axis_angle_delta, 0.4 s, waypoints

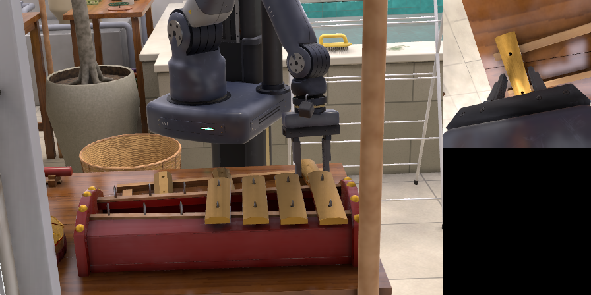R 275 390 33, 14 9 -99, 55 -83 1, 47. Base. Camera 1581 895 585, -83 -45 -34, -47 88 -5

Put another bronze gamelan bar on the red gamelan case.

position: 0.0 0.0 -0.7; rotation: 0.23 -0.38 -0.90 0.1; gripper: 2.1
base: 0.0 0.0 0.0
